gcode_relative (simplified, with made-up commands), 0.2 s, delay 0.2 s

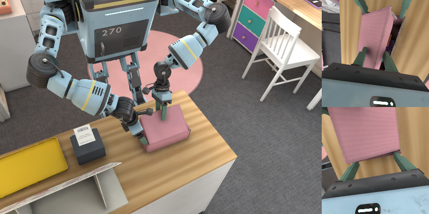R 518 -85 76, 0 32 -95, 100 0 0, 100. L 493 28 113, 43 -17 -89, -90 1 -44, 47. Base. Camera 1114 -348 1034, -55 33 -77, 44 90 7

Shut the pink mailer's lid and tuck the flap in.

T1 G91 G1 X0.0 Y0.0 Z0.0 A0.0 B0.0 C0.0 S99.9
T2 G91 G1 X-12.1 Y0.4 Z-7.0 A-0.1 B6.9 C0.1 S46.1
